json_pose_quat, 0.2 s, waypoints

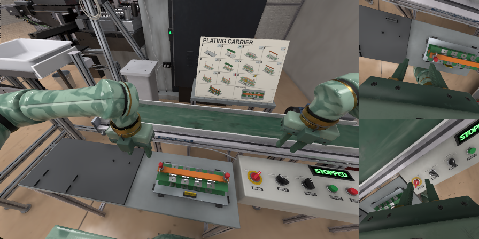R 446 -302 993, 0 0 -100, -34 -94 0, 31. L 342 175 997, 0 -1 -100, 0 -100 1, 53. Base. Head 9 46. Camera 146 13 1373, 69 11 -72, 16 -99 0
{"right": {"position": [0.446, -0.302, 0.993], "rotation": [0.002, -0.985, 0.171, -0.001], "gripper": 0.031}, "left": {"position": [0.342, 0.175, 0.997], "rotation": [0.003, 1.000, 0.000, 0.002], "gripper": 0.053}, "base": [0.000, 0.000, 0.000], "head": [0.162, 0.801]}

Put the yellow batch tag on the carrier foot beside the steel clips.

{"right": {"position": [0.446, -0.303, 0.993]}, "left": {"position": [0.350, 0.203, 1.003], "rotation": [-0.001, 1.000, 0.000, 0.001]}}
